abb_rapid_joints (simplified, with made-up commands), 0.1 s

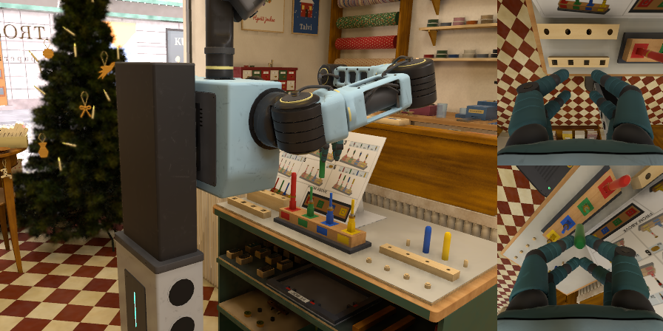R joints 105 17 -93 96 -75 90 -153, 423 1 234, 0 -1 -100, 63 78 -1, 11, tips 18 -14 130, 19 13 130, -19 6 127, -19 -7 127. L joints 117 77 -111 128 -82 90 -40, 371 282 194, 0 -1 -100, 0 -100 1, 30, tips 18 23 131, 19 -23 131, -19 -23 131, -19 23 131. Torso joints 689. Base. Camera -482 -801 481, 59 77 -23, 79 -61 1
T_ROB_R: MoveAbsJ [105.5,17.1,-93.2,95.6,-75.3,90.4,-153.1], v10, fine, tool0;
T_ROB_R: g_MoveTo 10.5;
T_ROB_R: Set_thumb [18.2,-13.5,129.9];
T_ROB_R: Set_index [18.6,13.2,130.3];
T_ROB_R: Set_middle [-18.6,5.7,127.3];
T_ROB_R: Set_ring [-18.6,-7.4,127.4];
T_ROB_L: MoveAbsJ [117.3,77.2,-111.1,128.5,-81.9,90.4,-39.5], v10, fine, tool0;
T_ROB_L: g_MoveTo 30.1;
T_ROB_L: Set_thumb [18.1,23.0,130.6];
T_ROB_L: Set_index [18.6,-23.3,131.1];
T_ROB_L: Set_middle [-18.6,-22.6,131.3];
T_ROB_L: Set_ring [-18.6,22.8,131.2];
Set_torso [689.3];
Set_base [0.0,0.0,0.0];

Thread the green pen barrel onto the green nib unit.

T_ROB_R: MoveAbsJ [104.2,12.0,-92.4,92.9,-76.4,90.0,-162.0], v300, fine, tool0;
T_ROB_R: g_MoveTo 0.0;
T_ROB_R: Set_thumb [18.2,-6.7,127.0];
T_ROB_R: Set_index [18.6,1.7,125.3];
T_ROB_R: Set_middle [-18.6,2.8,125.7];
T_ROB_R: Set_ring [-18.6,-4.5,125.8];
T_ROB_L: MoveAbsJ [117.3,77.1,-111.1,128.5,-81.8,90.4,-39.5], v10, fine, tool0;
T_ROB_L: g_MoveTo 30.0;
T_ROB_L: Set_thumb [18.1,23.8,130.5];
T_ROB_L: Set_index [18.6,-23.3,131.2];
T_ROB_L: Set_middle [-18.6,-22.4,131.2];
T_ROB_L: Set_ring [-18.6,23.1,131.2];
